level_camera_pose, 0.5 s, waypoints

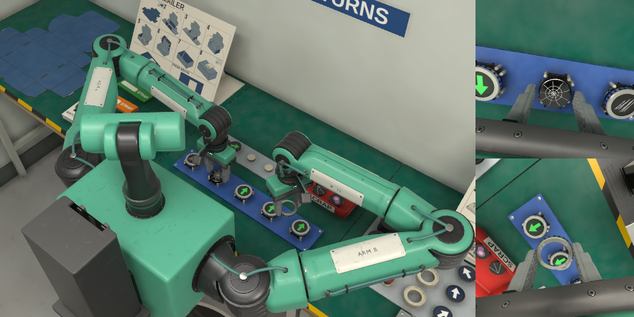R 110 1092 813, 0 100 -1, -88 0 -47, 49. L -80 1185 1007, -1 100 0, -76 -1 65, 53. Base. Camera 1226, -1 74 67, 100 2 0
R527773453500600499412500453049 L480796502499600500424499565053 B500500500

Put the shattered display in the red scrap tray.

R527773453500600500412500453039 L480796502500600500424500565044
